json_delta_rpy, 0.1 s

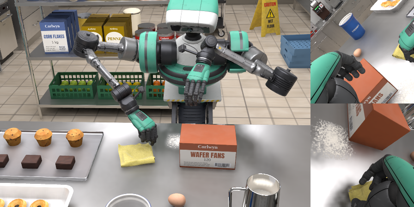R 482 -177 27, -1 -1 -100, 51 86 -1, 16, tips 15 25 124, 15 68 125, 7 44 74, -10 41 65, -21 39 59. L 437 -3 194, 16 -6 -99, -92 34 -17, 60, tips 15 -9 125, 21 -84 126, 4 -84 126, -13 -84 122, -27 -87 109. Camera 1702 -12 872, -87 -9 -48, -8 100 -4

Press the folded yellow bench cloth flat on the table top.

{"right": {"position": {"x": -0.2, "y": 0.5, "z": 6.0}, "grip": 0.19}}
